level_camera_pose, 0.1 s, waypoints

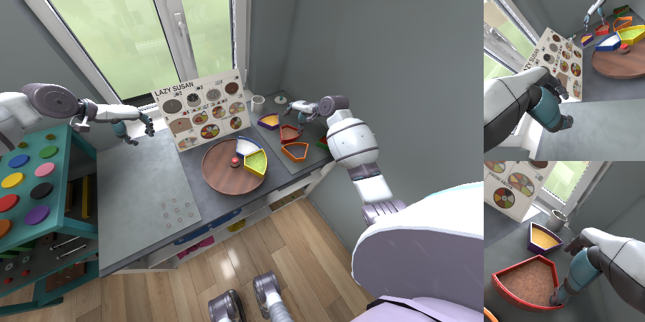R 279 618 667, -8 99 15, -45 -17 88, 113, tips 22 -9 153, 30 125 155, 5 125 155. L -396 476 431, 0 100 0, -59 0 -81, 42, tips 22 -27 153, 34 -89 155, 9 -90 155. Base. Head -22 56. Camera 673, 0 83 55, 100 0 0
R570654417492599515455483588113t500500500i500500500m500500500 L401619358500600500441500419042t500500500i500500500m500500500 B500500500 E500500

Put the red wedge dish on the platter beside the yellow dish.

R573654417493599515455483588114t498499500m500501500 L401619358500600500440500420044 E501500
